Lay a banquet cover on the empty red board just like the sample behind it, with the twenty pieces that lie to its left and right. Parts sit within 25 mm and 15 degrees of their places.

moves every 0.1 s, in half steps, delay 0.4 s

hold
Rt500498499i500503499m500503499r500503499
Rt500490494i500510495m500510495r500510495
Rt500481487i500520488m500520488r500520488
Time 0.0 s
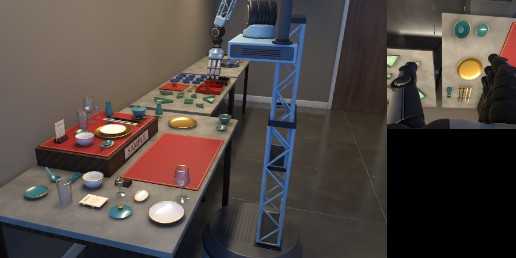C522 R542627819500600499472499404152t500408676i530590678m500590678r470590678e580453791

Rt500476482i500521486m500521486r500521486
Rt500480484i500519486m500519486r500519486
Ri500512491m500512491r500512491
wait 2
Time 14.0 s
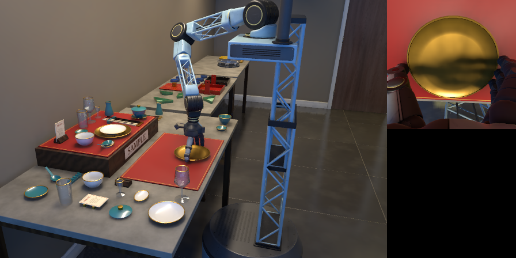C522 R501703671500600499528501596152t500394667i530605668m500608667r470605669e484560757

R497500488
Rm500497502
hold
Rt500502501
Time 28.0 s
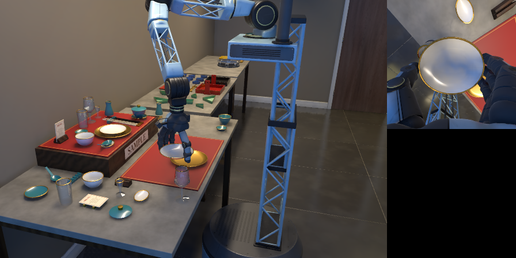C522 R485659590499600500443499582141t500417676i530573679m500580677r470574678e461506669

R526540636500510500500e500530605
R527550631502510500500e504544602
R525566624502510500500
R522582612502510500500
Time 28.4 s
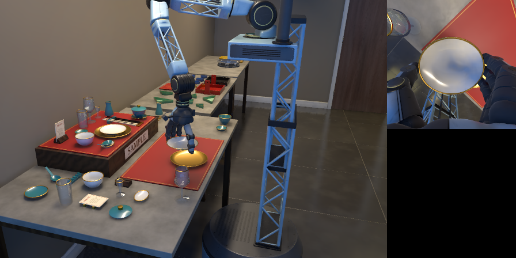C522 R491663620499600500450499587141t500417676i530573679m500580677r470574678e459507691

R519598588502508500500
R512602561502506500500e512598551
R505586532e511586528
R503564514e507562513
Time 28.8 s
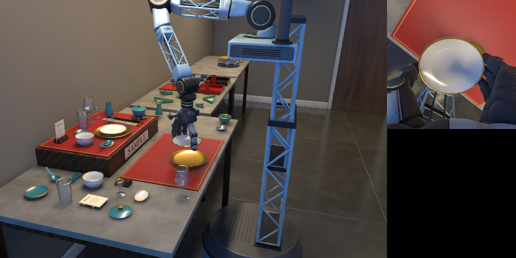C522 R496675646499600501457499590141t500417676i530573679m500580677r470574678e460519712

R501540504e504540501
R500526502e501522496
R500512500e500508498
Re500506498
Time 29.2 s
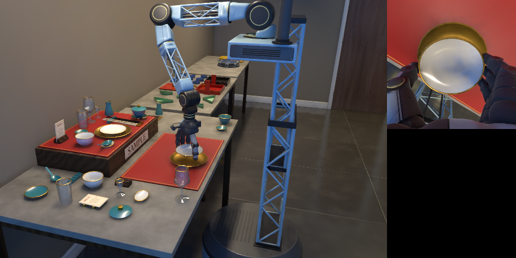C522 R498693657500600501460499592141t500417676i530573679m500580677r470574678e462533719

Ri500498500m500489503r500496501
hold
R500504500503500503500t500509502m500491502r500497500
Rt500503501i500499500m500497501r500499500
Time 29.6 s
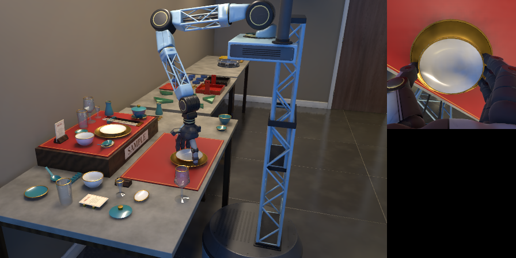C522 R498699658501600500460500592141t500416675i530572679m500580677r470574678e463539720

R500502500t500499500i500500501m500500499r500501500
Ri500501500m500501500
Rt500499500i500501500m500501500r500502500
Ri500501500r500502500
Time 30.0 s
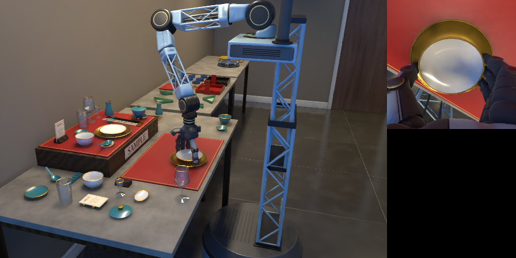C522 R498699658500600499460501592141t500416675i530572679m500580678r470574678e463539721

Rt500496500i500503500m500502500r500504500
Rt500493500i500509500m500505500r500511500
R500502498t500491500i500513500m500506501r500511501
R500494498t500492500i500514499r500518498
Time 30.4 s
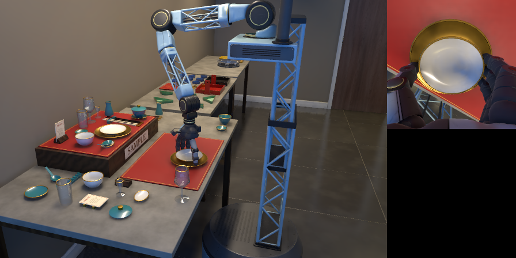C522 R498699658500600500460500592144t500415675i530574679m500583677r470574678e463539721

R500484500t500495499i500511498r500516497
R500474502i500505499r500510498
R500472502t500501500i500499500r500499500
R500484500t500502500r500494501
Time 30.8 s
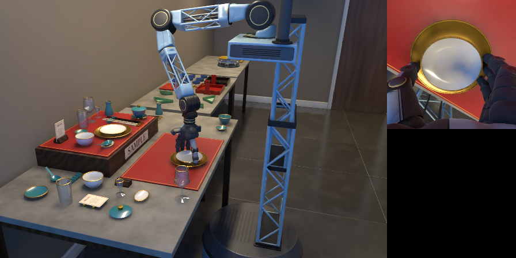C522 R498699658500600500460499592152t500409676i530583679m500589677r470582679e463538720

Rr500494501
hold
hold
R489486486500510500500t500502500i500499500m500498500r500498500
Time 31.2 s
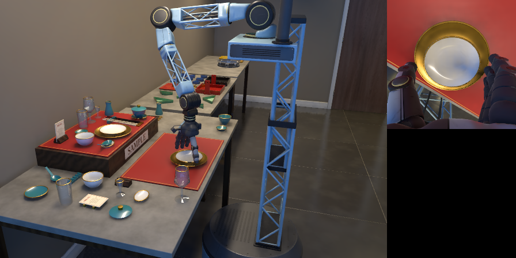C522 R498694658499600501460499592152t500408675i530591678m500589678r470595677e462535720

R470476468500522500500t500506500i500495500m500494500r500495500
R442472440500538500500t500509500i500492500m500491500r500492500
R423474418500550500500t500510500i500490500m500490500r500490500
R409474400500556500500t500510500i500490500m500490500r500490500
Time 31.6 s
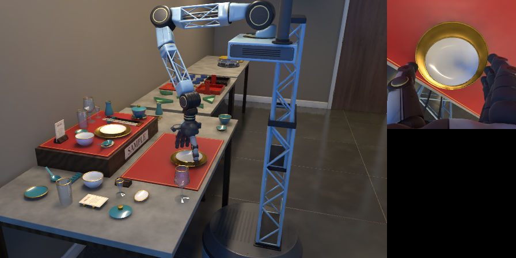C522 R498694658499600501460499592152t500409676i530589678m500589678r470589678e462534720

R404478397500556500500t500508500i500490500m500490500r500489500e491508455
R403482396500550500500t500506500i500490500m500490500r500489500e492516450
R404484397498542500500t500506500i500490500m500489500r500489500e493518444
R401484396498532500500t500506500i500490500m500489500r500489500e493516434
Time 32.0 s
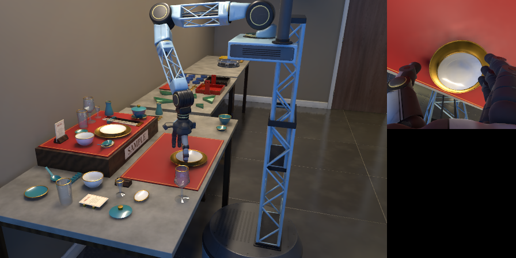C522 R487689647500600501484499599138t500418676i530580679m500579678r470580678e461531716

R401486396499522502500t500507500i500490500m500488500r500489500e494518430
R401486396t500508500i500489500m500488500r500489500e495520429
R401484396t500509500i500489500m500495500r500495500
R401484396500492500500t500510500i500496500m500496500r500495500
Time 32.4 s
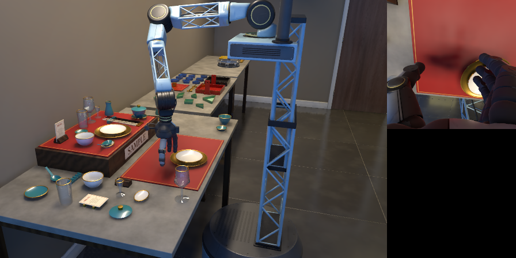C522 R465684622501600502524498597115t500427676i530566679m500565678r470565678e459534701

R401484396500486500500t500510500i500496500m500497500
R407488401499480502500t500506500i500500499m500499500r500500499
R413488410499476504500t500501500i500497500m500497500r500498500
R434492431499480502500i500499500m500499500
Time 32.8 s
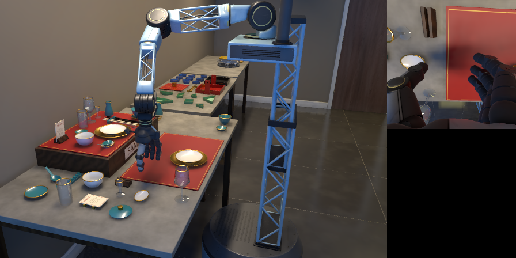C522 R444681600501600502530498595095t500436676i530554679m500554678r470554678e459539685

R455492451499486502500t500502499
R478498478t500504500
hold
R499500502i500498500m500498500r500498500
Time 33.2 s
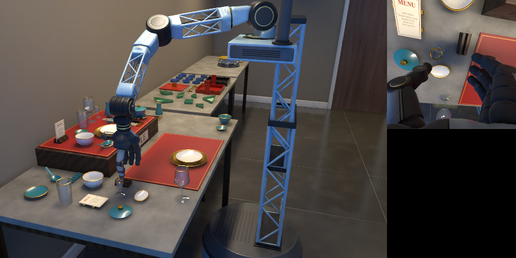C522 R426679580501600502516498599086t500442676i530552678m500552678r470552678e461546667

Rt500507500i500496500m500496500r500496500
R500502502t500502500i500498500m500498500r500499500
R502516501t500505500i500496500m500496500r500496500
R502530500500498500500t500506500i500494500m500493500r500494500
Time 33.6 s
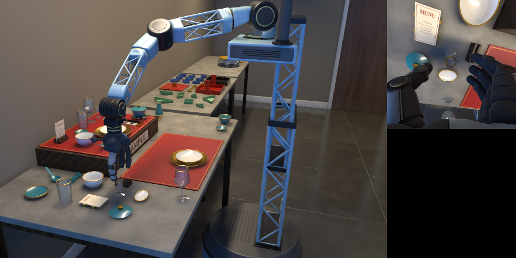C522 R422678576501600502512498599083t500445676i530551678m500551678r470551678e462547664

R504546499t500510500i500490500m500490500r500490500
R504554499t500511500i500489500m500489500r500489500
R502548500t500512500i500488500m500489500r500488500
R502536500t500512500i500488500m500488500r500488500
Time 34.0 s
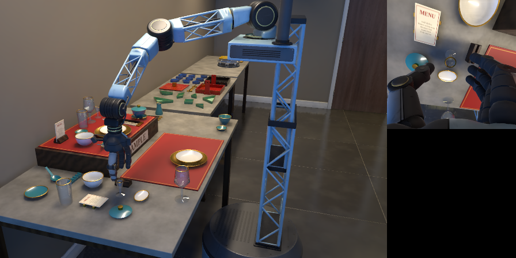C522 R422680576500600501512498599076t500449676i530548678m500548678r470548678e463549663

R500522500t500513500i500488500m500488500r500488500
R500516502t500513500i500488500m500488500r500488500
Rt500513500i500488500m500488500r500488500
R500502500t500512500i500494500m500493500r500493500
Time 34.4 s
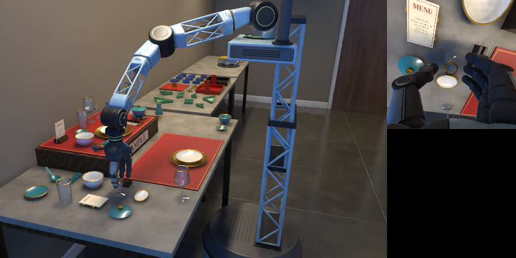C522 R422690575501600502511498599051t500461676i530535678m500535678r470535678e465557660

Rt500506500i500494500m500494500r500494500
Rt500503499i500499500m500497499r500499500
R500500502t500504498i500498499m500494498r500499499
Rt500505498r500499499
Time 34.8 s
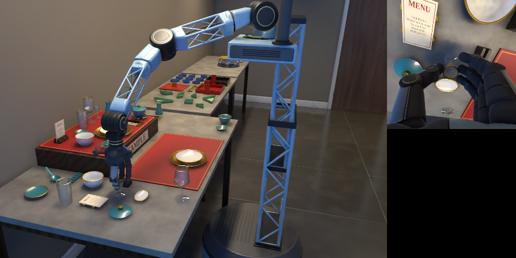C522 R422693575501600502511498599024t500475677i530521679m500522679r470521678e466558659

Rt500507498i500497499m500492498r500497499
hold
R500496500
R500482502
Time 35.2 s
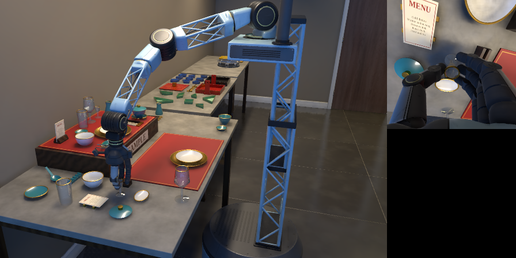C522 R422693575500600502511498599023t500476677i530518678m500522679r470518678e466558659

R501462506
R507444531500504500500
R518438559500506500500
R527448594500510500500
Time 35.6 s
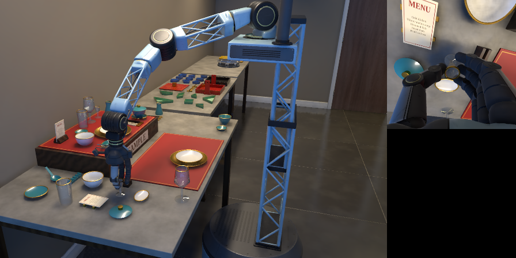C522 R422693575500600502511498599022t500477676i530516677m500523679r470515677e465557660

R534466617500512500500
R537484631500514498500
R538494633500514498500e496468620
R538502633501514498500e505472614
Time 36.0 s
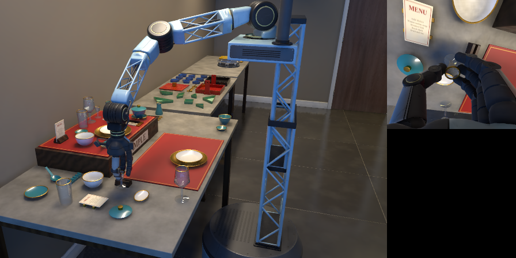C522 R424682584499600501514499599022t500478676i530515677m500523679r470515677e460544674

R540506632501514498500
R539506630501514498500
R540508632501514498500
R538504633500514498500
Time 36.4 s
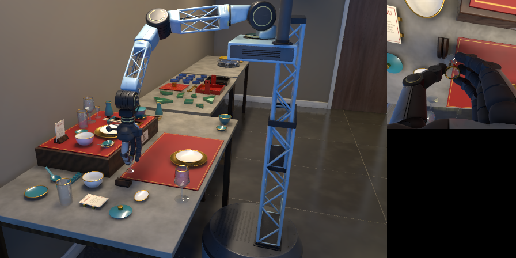C522 R431678606499600501522499597022t500478676i530515677m500523679r470515677e458537692

R538504633500514498500e527480607
R539506630500512498500e533484603
R539506630501512498500e535480596
R535504629502514500500e539476594
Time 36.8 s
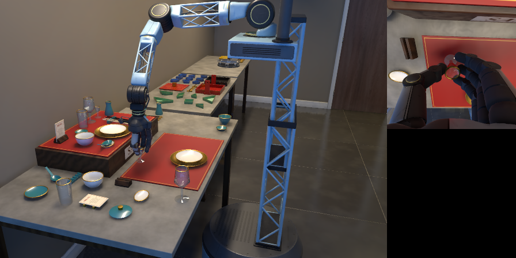C522 R440680637500600501533499594022t500478676i530515677m500523679r470515677e462529720

R539508630502514500500e545482592
R537506629500514500500e551482595
R539510630500514498500e554488590
R539512630501514498500e558488587
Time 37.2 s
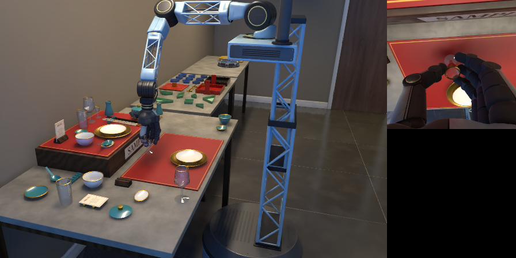C522 R446680661500600501541499591022t500478676i530515677m500523679r470515677e467526736

R536512627502512500500
R535516619502512500500
R529516606500512500500
R522522577500508500500
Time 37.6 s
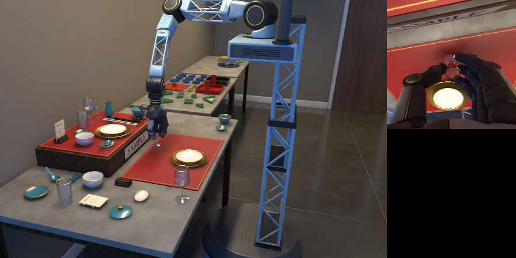C522 R455682691501600501551499586022t500478676i530515677m500523679r470515677e481522760

R515524548502504500500
R507524521
R501520506
R500512500e503514505
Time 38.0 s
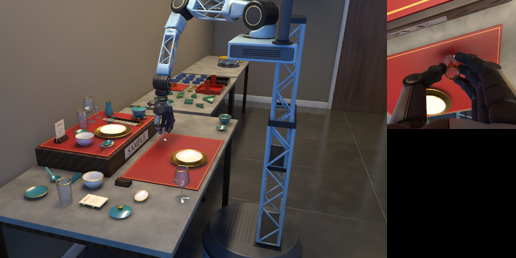C522 R461686715501600501558499581022t500478676i530515677m500523679r470515677e491521773

Re503508505
R500500500
hold
R500500500498500500500t500503499m500493498
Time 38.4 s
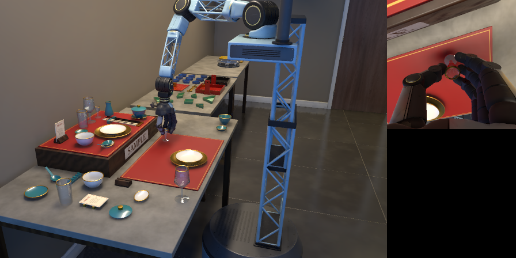C522 R463691719501600502559498581022t500478676i530515677m500523679r470515677e491524774

R500500500t500501499m500498499
Rt500499500m500501500
R500502500i500501500r500501500
Rt500499500i500502500m500501500r500502500
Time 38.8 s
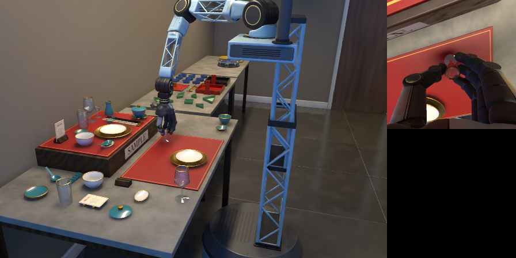C522 R463691719501600502559498581022t500478676i530515677m500523679r470515677e492524774

R500500500t500499500m500501500
R500496500t500497500i500504500m500503500r500504500
R500480500t500494499i500508500m500505499r500508500
R500462500t500492500i500512501m500507499r500512501
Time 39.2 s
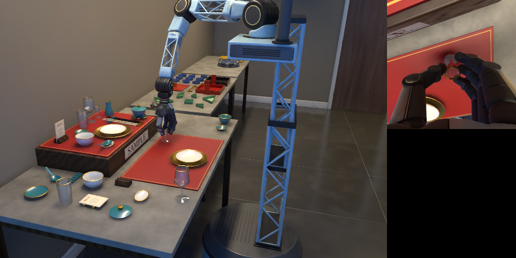C522 R463691719501600501559499581025t500476677i530516677m500525680r470515677e492525774

R500452500t500490500i500513501m500507499r500513501
R500454500t500493500
R502470500m500502499
R500488500
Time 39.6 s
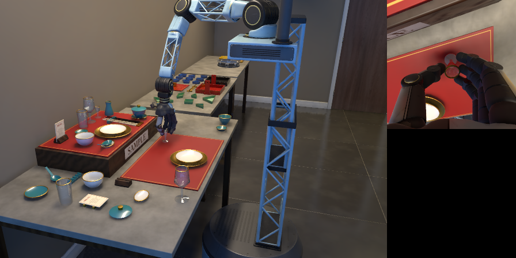C522 R463690719501600501559499581030t500474676i530520677m500527679r470519677e492523774

Rr500501500
Ri500501500r500501500
Rr500502500
Rt500492503i500513503m500508503r500513503
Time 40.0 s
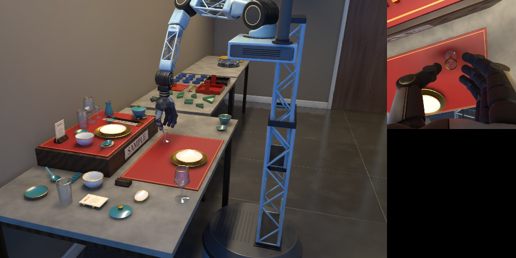C522 R463681719501600501559499581045t500465676i530532678m500533678r470532678e493515775

Rt500473505i500540504m500526505r500540504
Rt500455503i500574489m500543503r500574489
Rt500451497i500568483m500543498r500568483
Rt500466495i500551476m500533495r500551477
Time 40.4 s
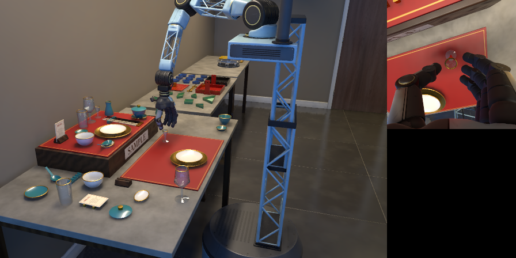C522 R463681719501600501559499581046t500464676i530533678m500533678r470533678e493515775

Rt500482495r500524484
Rt500491497i500513490r500512490
Rt500495498m500503499
R499500496t500499499m500499500
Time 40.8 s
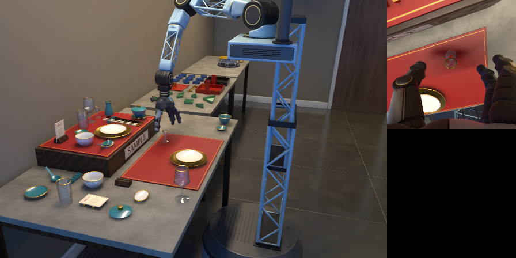C522 R463681719501600501559499581143t500416679i530612667m500582680r470612667e493515775

R497496480500504500500t500504500m500495500
R494494456500508500500t500508500m500492500
R489498420500512500500t500510500m500490500e470522470
R487502392500514500500t500510499m500490499e459536456
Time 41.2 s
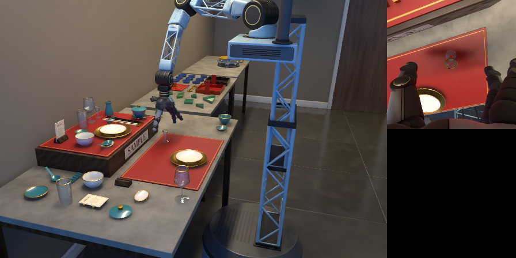C522 R463681719501600501559499581152t500408676i530625657m500590678r470619662e493515775

R484506372500512500500t500509499m500489499e449544442
R483508366500510500500t500507499m500490499e443544431
R482510364t500506500m500490500
R484512364500498500500t500506500m500489500e445546414
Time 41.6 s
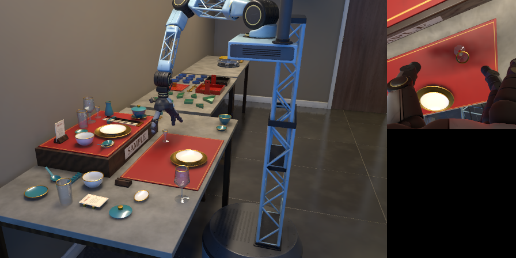C522 R461680707501600501564499577139t500418677i530625657m500580679r470619662e490517771

R482510364500490502500t500507500m500489500
R485512366500482502500t500508500m500488500
R483510366500472500500t500509500m500489501
R483512366500464500500t500509500m500488500e458528391
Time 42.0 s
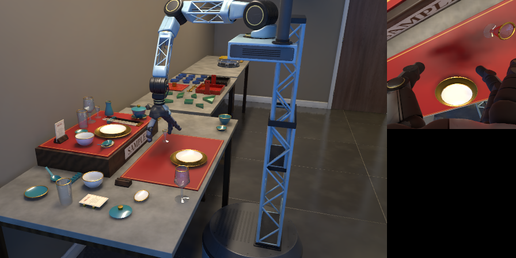C522 R457682677501600501568498573115t500427676i530625657m500565678r470619662e475528752

R482510364498452500500t500509500m500488495
R485512366498442500500t500509500m500488489
R482510364499432502500t500509500m500494493
R483510366500424502500t500509500m500496493e480520373
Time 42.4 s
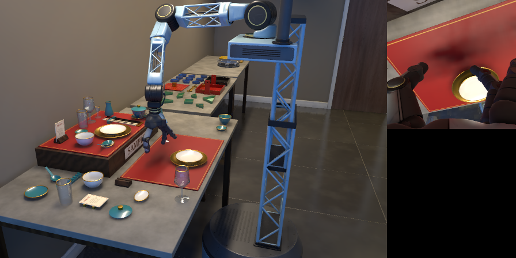C522 R454685649501600502553498585092t500436676i530625657m500551678r470619662e465534729

R484510374500420500500t500509498m500498494
R487510386500420500500t500510493m500498495
R485508395498422500500t500511489
R489506400498422500500t500507492
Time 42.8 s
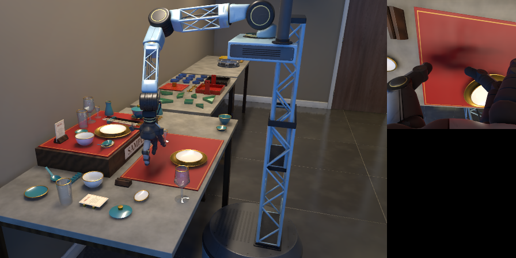C522 R451687624500600502516498599072t500444676i530625657m500540669r470619662e460537710

R488508406498422500500t500505492
R489508410499424502500t500502499m500498500
R490506414500424502500t500498501m500499500
R490506416500424502500t500500498m500500501
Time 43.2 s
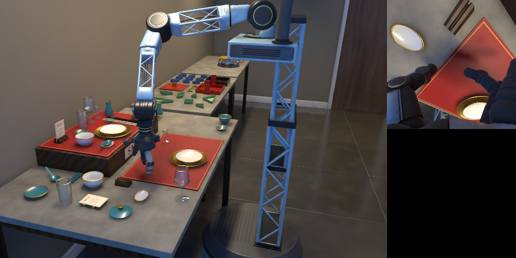C522 R448689598500600502453498588056t500458667i530625657m500537664r470619662e459542682

R490506424500432500500t500499500r500503497
R492504442498446500500t500501497m500501500
R495502462498464500500r500503497
R498500484t500501498r500507494
